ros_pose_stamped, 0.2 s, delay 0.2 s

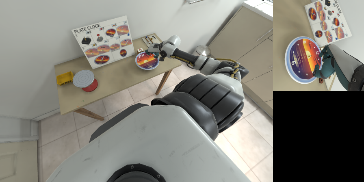R 442 -472 945, 21 -21 -95, 86 50 8, 19, tips 17 23 106, 17 71 107, 6 43 74, -10 40 66, -22 39 59. Base. Head -35 65. Camera 42 -41 1505, 34 -24 -91, -57 -82 0
pose: {position: {x: 0.4416, y: -0.4721, z: 0.9454}, orientation: {x: 0.501, y: 0.852, z: -0.036, w: 0.146}}
gripper: {position: 0.0188}
thumb: {thumb_x: 0.0171, thumb_y: 0.0234, thumb_z: 0.1062}
index: {index_x: 0.0168, index_y: 0.0709, index_z: 0.1075}
middle: {middle_x: 0.0061, middle_y: 0.0434, middle_z: 0.0744}
ring: {ring_x: -0.0098, ring_y: 0.0400, ring_z: 0.0663}
little: {little_x: -0.0215, little_y: 0.0392, little_z: 0.0595}
base: {forward: 0.0000, left: 0.0000, turn_left: 0.000}
head: {pan: -0.610, tilt: 1.133}

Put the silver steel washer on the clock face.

pose: {position: {x: 0.4382, y: -0.4791, z: 0.9522}, orientation: {x: 0.363, y: 0.914, z: -0.043, w: 0.175}}
gripper: {position: 0.0190}
thumb: {thumb_x: 0.0170, thumb_y: 0.0231, thumb_z: 0.1063}
index: {index_x: 0.0171, index_y: 0.0706, index_z: 0.1076}
middle: {middle_x: 0.0060, middle_y: 0.0434, middle_z: 0.0745}
ring: {ring_x: -0.0099, ring_y: 0.0400, ring_z: 0.0664}
little: {little_x: -0.0213, little_y: 0.0392, little_z: 0.0595}
head: {pan: -0.607, tilt: 1.131}
